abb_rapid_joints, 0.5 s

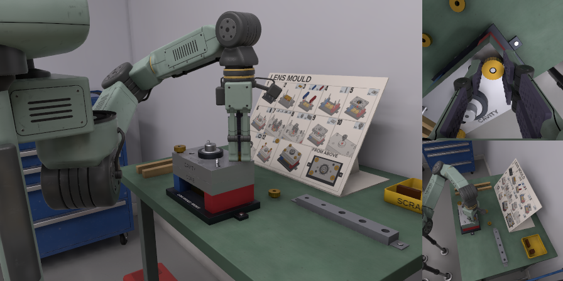R joints -58 107 56 124 56 106 -33, 539 -49 983, 0 1 -100, -68 -73 -1, 26. Torso joints 569. Base. Camera 76 -605 1188, 56 79 -24, 81 -58 -4
MoveAbsJ [-58.4,107.3,56.4,124.2,55.8,106.1,-32.9], vmax, fine, tool0;
g_MoveTo 26.1;
Set_torso [568.6];
Set_base [0.0,0.0,0.0];

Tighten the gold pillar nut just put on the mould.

MoveAbsJ [-58.3,106.6,56.1,124.4,56.1,106.3,36.9], vmax, fine, tool0;
g_MoveTo 20.6;
Set_base [-0.1,0.2,0.0];
